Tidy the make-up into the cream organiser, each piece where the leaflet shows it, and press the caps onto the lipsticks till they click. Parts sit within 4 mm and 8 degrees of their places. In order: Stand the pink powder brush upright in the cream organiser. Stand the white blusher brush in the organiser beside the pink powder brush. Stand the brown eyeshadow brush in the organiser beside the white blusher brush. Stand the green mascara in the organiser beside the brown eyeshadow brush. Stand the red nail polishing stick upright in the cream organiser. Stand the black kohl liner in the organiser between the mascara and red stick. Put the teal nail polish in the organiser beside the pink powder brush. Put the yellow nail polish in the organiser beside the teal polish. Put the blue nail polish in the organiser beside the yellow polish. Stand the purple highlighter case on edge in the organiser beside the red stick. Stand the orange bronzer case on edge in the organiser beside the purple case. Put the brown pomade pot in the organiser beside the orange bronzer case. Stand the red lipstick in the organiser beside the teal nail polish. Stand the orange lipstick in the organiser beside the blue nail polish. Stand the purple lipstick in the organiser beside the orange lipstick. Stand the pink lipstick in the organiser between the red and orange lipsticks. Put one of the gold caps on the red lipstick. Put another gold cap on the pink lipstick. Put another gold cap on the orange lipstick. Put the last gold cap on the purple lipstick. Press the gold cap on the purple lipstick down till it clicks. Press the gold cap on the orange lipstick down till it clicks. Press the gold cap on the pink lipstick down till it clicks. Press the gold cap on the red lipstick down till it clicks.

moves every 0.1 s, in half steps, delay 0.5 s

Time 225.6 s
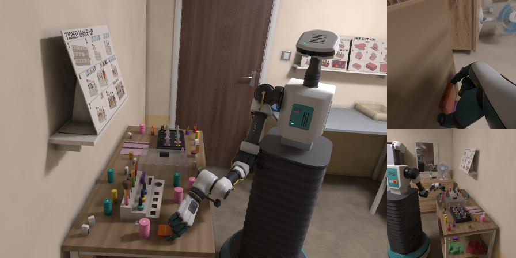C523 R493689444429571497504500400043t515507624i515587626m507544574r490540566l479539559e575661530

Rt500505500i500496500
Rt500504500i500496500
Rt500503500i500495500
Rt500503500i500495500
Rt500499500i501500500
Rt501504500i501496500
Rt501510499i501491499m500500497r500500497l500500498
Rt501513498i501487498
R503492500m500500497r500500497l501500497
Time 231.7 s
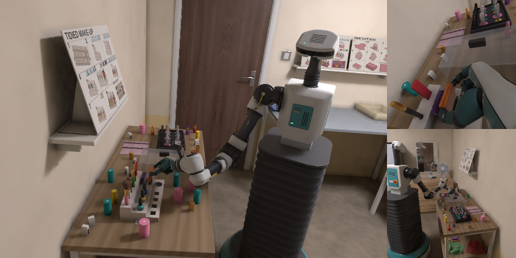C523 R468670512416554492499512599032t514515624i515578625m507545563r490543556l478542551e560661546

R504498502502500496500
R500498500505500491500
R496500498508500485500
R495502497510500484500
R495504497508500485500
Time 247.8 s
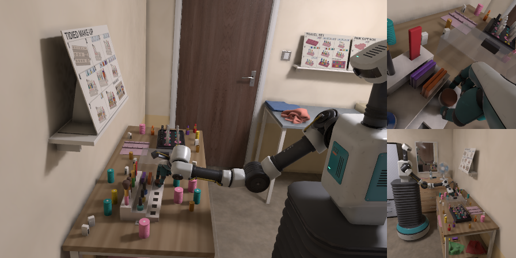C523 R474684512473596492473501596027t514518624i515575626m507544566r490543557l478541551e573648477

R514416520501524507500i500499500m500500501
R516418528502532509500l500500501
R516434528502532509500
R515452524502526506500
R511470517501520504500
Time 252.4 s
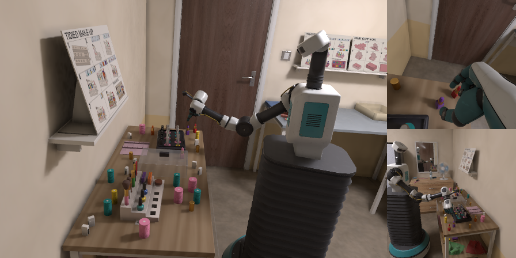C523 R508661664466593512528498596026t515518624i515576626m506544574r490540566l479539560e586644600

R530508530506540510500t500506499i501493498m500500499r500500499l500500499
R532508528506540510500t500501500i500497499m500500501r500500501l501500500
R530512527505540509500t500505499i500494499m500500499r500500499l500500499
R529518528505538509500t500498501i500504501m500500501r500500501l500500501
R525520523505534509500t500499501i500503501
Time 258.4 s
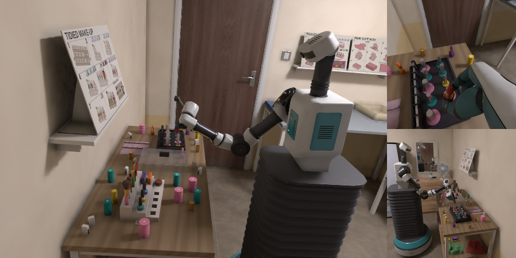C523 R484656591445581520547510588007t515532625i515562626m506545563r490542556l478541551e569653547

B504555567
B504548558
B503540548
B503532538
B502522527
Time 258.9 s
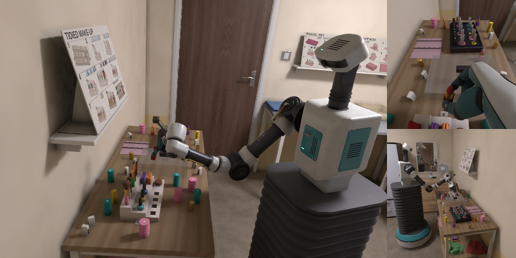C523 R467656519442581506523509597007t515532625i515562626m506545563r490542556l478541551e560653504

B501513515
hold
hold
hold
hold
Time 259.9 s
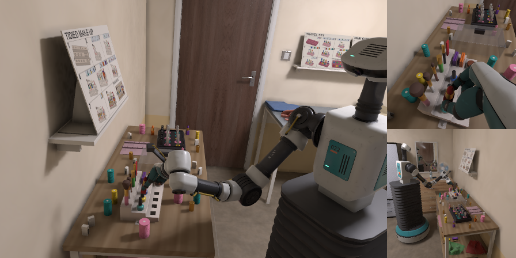C523 R466656464442581494503510599007t515532625i515562626m506545563r490542556l478541551e561653462

R516520500500500503500
R528546500497500505500
R543574501495498507500
R544582502496498508500
R537580503498498507500
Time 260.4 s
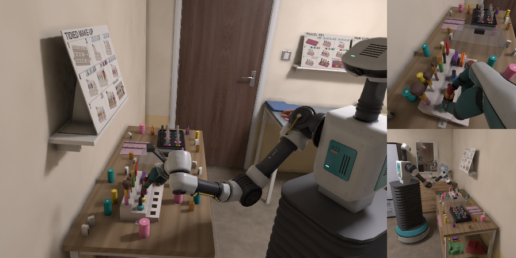C523 R466656463442581494503510599007t515532625i515562626m506545563r490542556l478541551e561653461

R523566502498500504500
R510536499
R506514498
hold
hold
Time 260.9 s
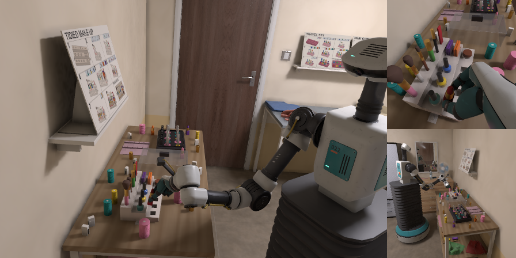C523 R474673464438578491501512599007t515532625i515562626m506545563r490542556l478541551e575662466

hold
hold
hold
R500494500
hold
hold
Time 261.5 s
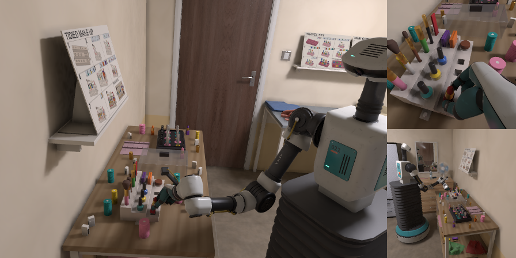C523 R476678464438578491502513599007t515532625i515562626m506545563r490542556l478541551e577663467

hold
R504498499500498503500
R506500498
R506504498497498503500
R504504499t500509498i502490497r500501500
R504504502
R507500505
R507498505
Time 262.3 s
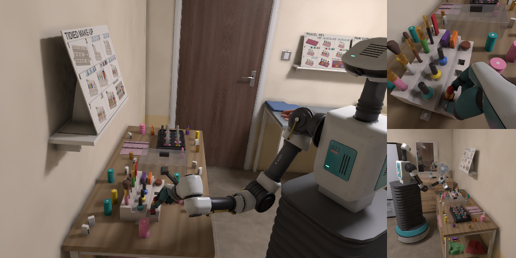C523 R475678464437577491501513599007t515532625i515562626m506545563r490542556l478541551e577663467

R507496505
R505498503502500499500
R503500500503500497500
R500504497506500495500
R498506494511500491500
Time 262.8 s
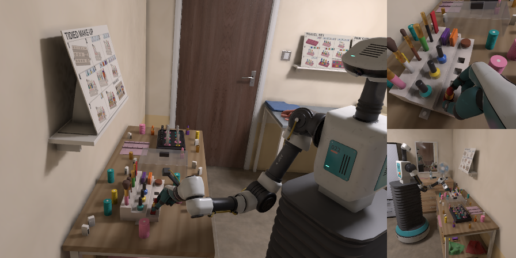C523 R476680464437577489500514599007t514532625i516562626m506545563r490543556l478541551e579664469

R496506493513500487500
R496506493513500487500
R496504495511500488500
R496506495512500490500
R496504493512500490500
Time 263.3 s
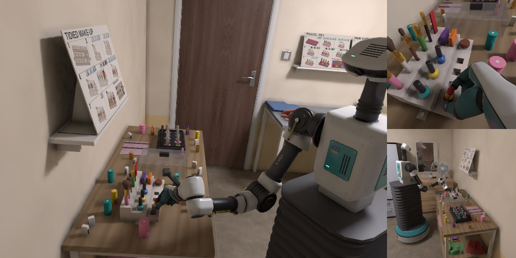C523 R476680464438578491500512599007t515531625i516562626m506545563r490543556l478541551e578664467

R498504494509500492500
hold
hold
Rt501508498i501492498
Rt500504499i500497499
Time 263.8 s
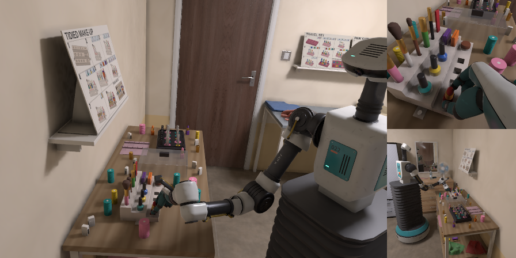C523 R475683463447585500501501600007t515531625i516562626m506545563r490543556l478541551e574661463

Rt500499500i500501500
Rt500497500i500502500
Rt500495500i500504500
Rt500492500i500506500m500500502r500499502l500499502
Rt499492500m500498506r500498506l500498505
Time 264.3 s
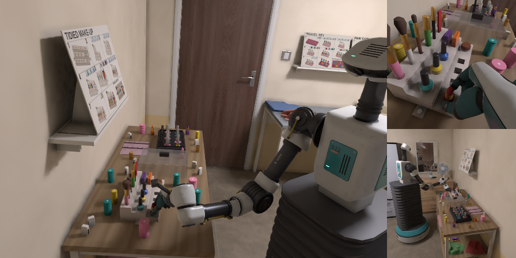C523 R475684463449586502501498600007t515531625i516562626m506545563r490543556l478541551e573660462

Ri499502500m500498507r500499504l500499504
Rt499495500m500499508r500497504l501499506
R503480497m500500503r500498504
R502456499500500500500t500501500m500500502l501499504
R502426499500498500500t500503500m500500502l500500502
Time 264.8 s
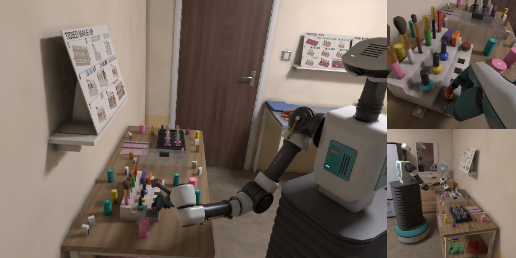C523 R475684463449586502501498600014t516527625i516568626m506545564r490543557l478541552e573660462

R499408498r500500502
R489404499500490497500r500501501
R475418498502482493500t500501500m500501501r500501501
R470442499504478492500
R472464498503480495500
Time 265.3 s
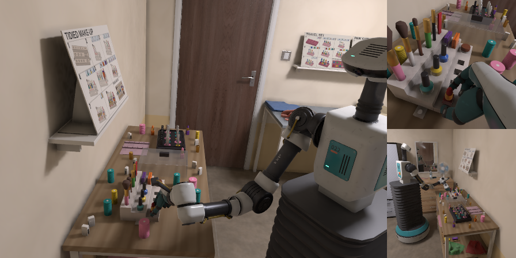C523 R475680463449586502501498600019t515522625i515569626m507543571r490539564l479539558e572660462

R485484497502486496500
R495492497
hold
hold
R503496500
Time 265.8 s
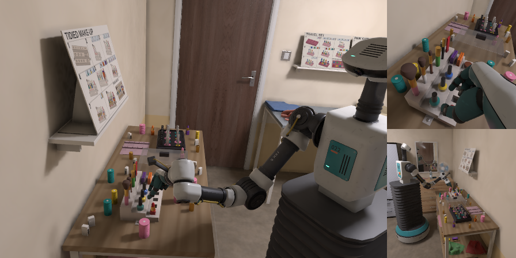C523 R470661462453588498490497600016t515525625i515569626m507543574r490540566l478539560e564655461

hold
R503498500
R503498500
hold
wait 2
B500496497
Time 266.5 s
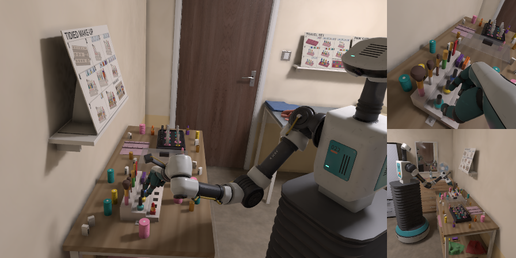C523 R468660462455589496484497599016t515525625i515569626m507544574r490540566l478539560e563654461

B500489493
B500482488
B499476484
B499470479
B499464475
B498458471
B498454469
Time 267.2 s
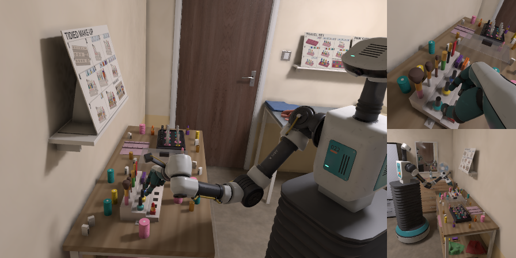C523 R467659466454589497486496599016t515525625i515569626m507544574r490540566l478539560e561654466

B498449466
B497445463
B497443461
B497441459
B497439458
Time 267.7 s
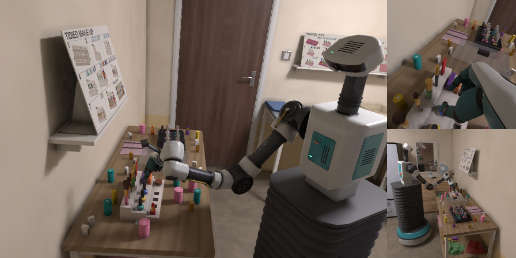C523 R462660493454589500493497600016t515525625i515569626m507544574r490540566l478539560e557654484

B496439458
B497440459
B497441460
B497442461
B497445463
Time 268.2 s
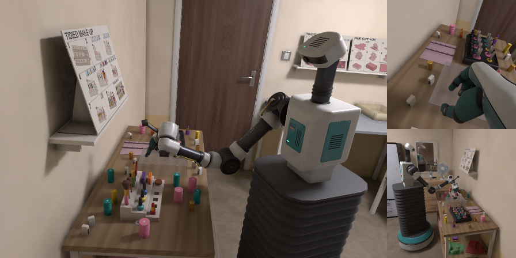C523 R459660542455589506506497600016t515525625i515569626m507544574r490540566l478539560e551654520

B498448465
B498453467
B498457470
B498462474
B499468479
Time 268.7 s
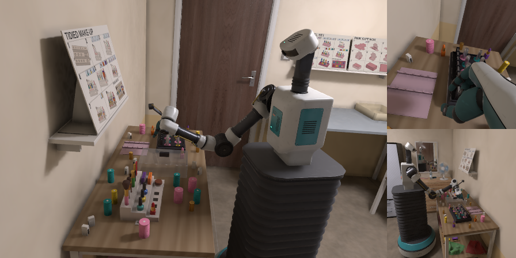C523 R463660601456589513522497597016t515525625i515569626m507544574r490540566l478539560e551654568

B499474483
B500481487
B500488491
hold
hold
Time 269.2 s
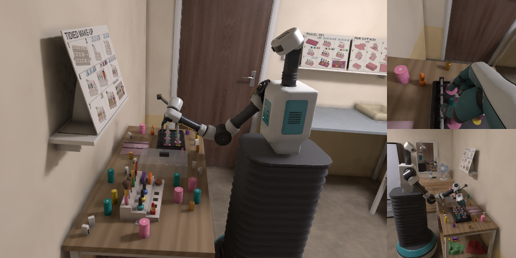C523 R471660636458589517532497595016t515525625i515569626m507544574r490540566l478539560e554654591

hold
hold
hold
R490502506500490497500t500499500i500501500
R474506509498480494500
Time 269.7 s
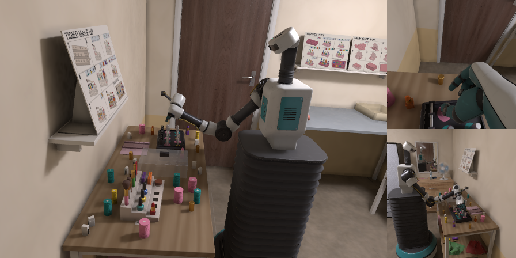C523 R475660651459589519536497593016t515525625i515569626m507544574r490540566l478539560e556654602

R458510515497468490500
R447512518497460487500
R440512522498454486500
R436510523497452484500
R436514523496452485500
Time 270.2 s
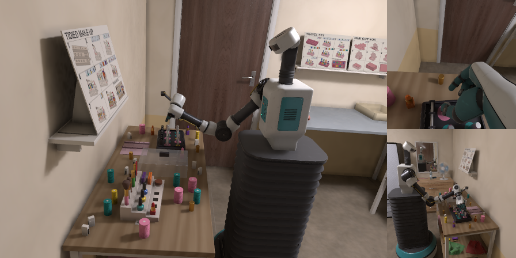C523 R474660651459589518534497594016t515525625i515569626m507544574r490540566l478539560e556654603

R439520520497454487500
R453520516498464491500
R469516510499474493500
R485506504499486496500
hold
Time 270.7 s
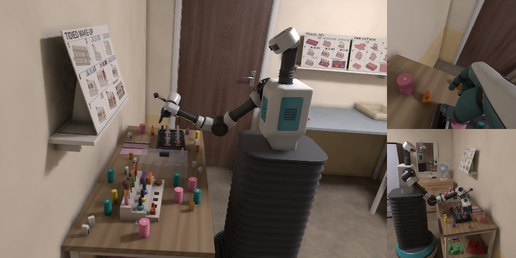C523 R461664655466594503501497600018t515524625i515570626m507544574r490540566l478539560e551648609

hold
R502496499501500502500
hold
hold
R502518496
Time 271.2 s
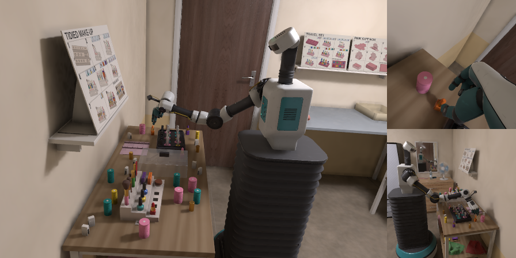C523 R450669659475597493473501596018t515524625i515570626m507544574r490540566l478539560e544640613

R500540494
R502560493
R502558496501500502500
R503550497
R503534497
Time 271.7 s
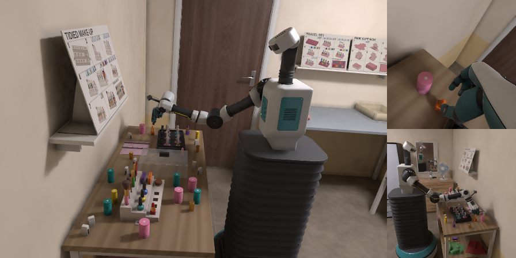C523 R450669659475597493472500596018t515524625i515570626m507544574r490540566l478539560e545640613

R502516499
hold
hold
hold
hold
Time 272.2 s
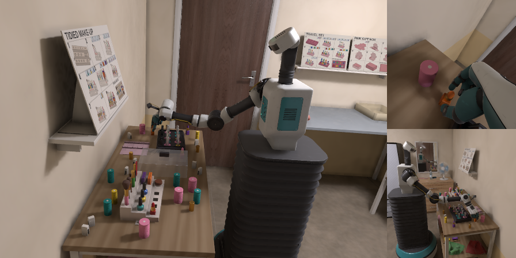C523 R450683658475597493472500596018t515524625i515570626m507544574r490540566l478539560e546642612

hold
R503494497
hold
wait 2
Rt500506500i500493500
hold
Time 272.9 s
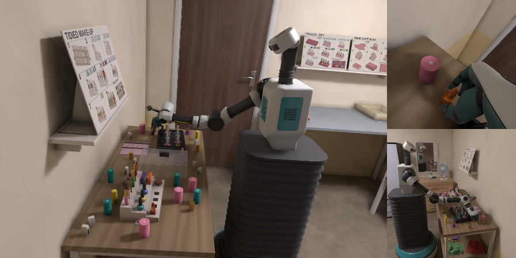C523 R450685658475596493472500596018t515524625i515570626m507544574r490540566l478539560e546642611

Rt500506500i500493500
Rt500505500i501492500
Rt500505500i501493500
Rt500503499i501495499
Rt500508498i501492497m500500498r500500499l501500498
Rt501510497i501491496m500500497r500500497
R502482499t501510497m500500497l501500497
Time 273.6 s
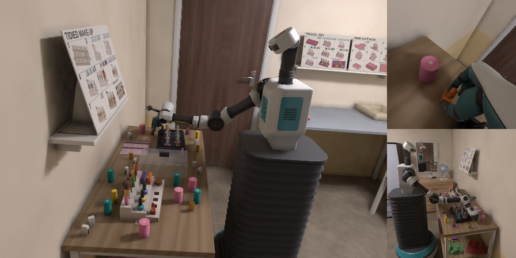C523 R450685658475596493472500596009t515529625i515564626m507544574r490540566l478539560e546642611

R503458497t501512497i502489497m500500497r500500497
R506426495502504499500t501511497m500500497r500500497l501500497
R514404488503510497500m500500497
R521392482506518495500m500500497r500500497l500500498
R530392477506524492500m500500497r500501497l500500498
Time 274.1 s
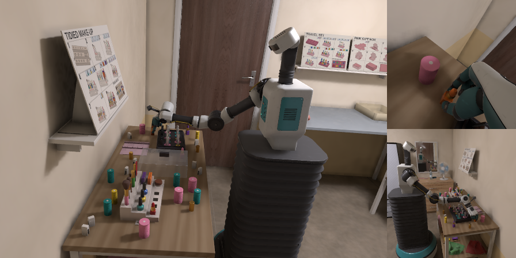C523 R450685658475596493472500596007t515530625i515561626m507544572r490540565l479539558e546642611

R532414476508526491500
R529440478506524492500m500500497r500501498l500501498
R520470483505518493500
R512484493
R505494496m500501498r500501499l500501499
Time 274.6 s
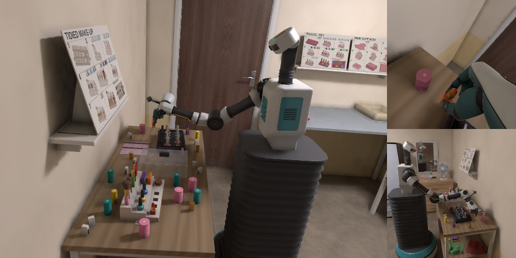C523 R453665656476597498481498598007t515531625i516561626m507544568r490540560l479539554e544640610

hold
hold
Rr499501499l500501499
hold
hold
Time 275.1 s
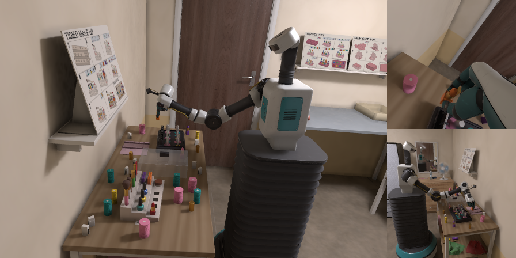C523 R458655653481598505495494600007t515531625i516561626m507544564r490541557l479540552e541638606

R502498499
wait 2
R503496497
hold
Rt502511498
B500504501
B499512503
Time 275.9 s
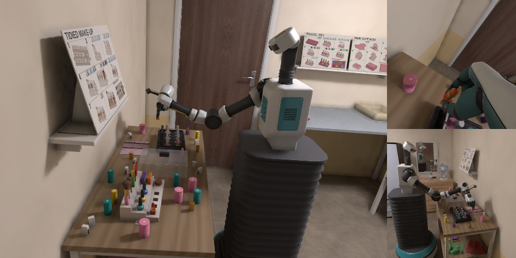C523 R458655653481598505495494600007t515531625i516561626m507545563r490542556l478542551e541638606

B498521506
B497529509
B497537512
B496545514
B495552516
B494558518
B494562519
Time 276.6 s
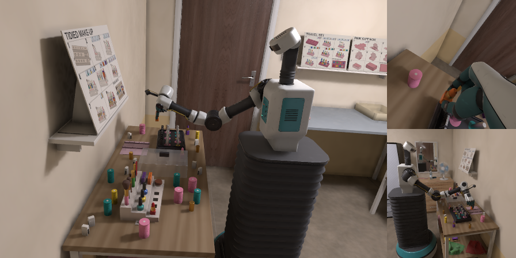C523 R457655646481598504494494600007t516531625i516561626m507545563r490542556l478542551e541638601

B493567521
B493570522
B493572522
B493573522
B493573522
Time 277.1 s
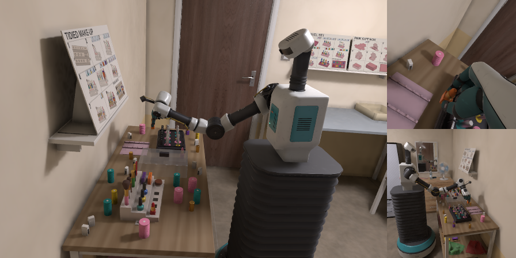C523 R455655611481598503489494599007t516531625i516561626m507545563r490542556l478542551e541638573

B493572522
B493569522
B493566521
B494562519
B494558517
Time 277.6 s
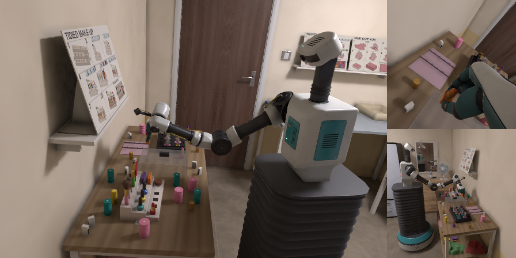C523 R454655561481598502481494598007t516531625i516561626m507545563r490542556l478542551e543638531

B495552516
B496544514
B497536511
B497529509
B498521506
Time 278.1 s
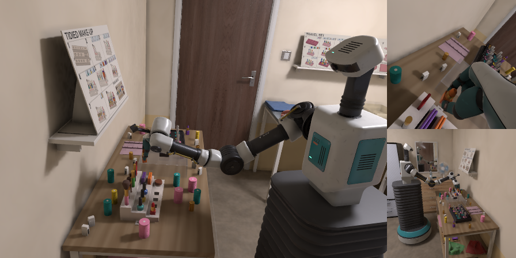C523 R458655515481598501474494596007t516531625i516561626m507545563r490542556l478542551e549638491

B499511504
hold
hold
hold
hold
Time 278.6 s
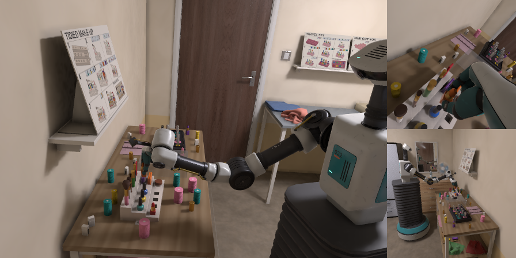C523 R461655487481598500469494595007t516531625i516561626m507545563r490542556l478542551e554638464

hold
hold
hold
hold
R513506497503508497500
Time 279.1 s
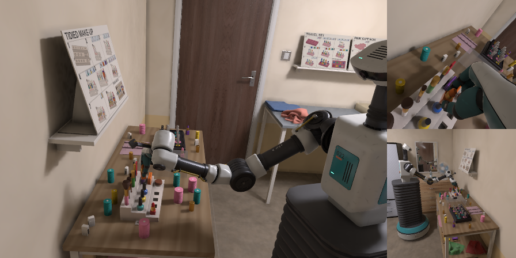C523 R461655487481598500469494595007t516531625i516561626m507545563r490542556l478542551e554638463

R526516491505516496500
R540526485509526495500
R545536486510532494500
R544560487511530491500
R536580490509526492500
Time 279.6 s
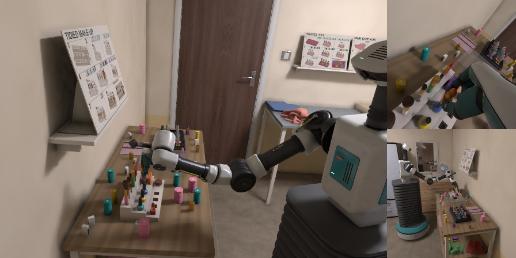C523 R462656487481598501471494595007t516531625i516561626m507545563r490542556l478542551e554638463

R528580492506518495500
R517560496504512499500
R510532497
R506510498500502500500
hold
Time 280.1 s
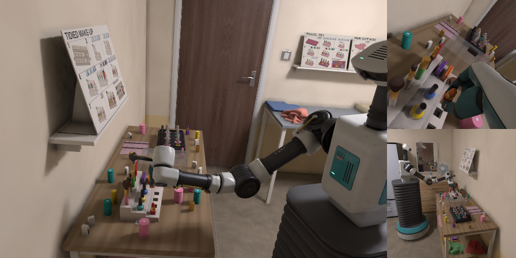C523 R471667484488599511491488599007t516531625i516561626m507545563r490542556l478542551e557641458

R502496499
hold
hold
hold
R502500499
R500502497
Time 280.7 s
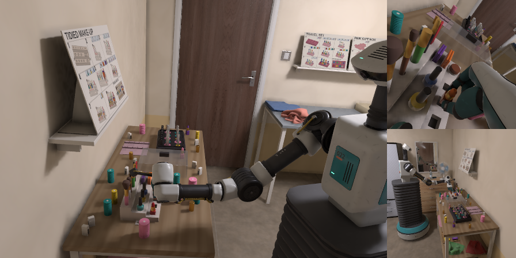C523 R474678484490598514498486599007t516531625i516561626m507545563r490542556l478542551e560644457

R500504497
R499500496
R498500494
R496496493t502512496i501490497
R499498493
R500500494498500501500
R502502499497500503500
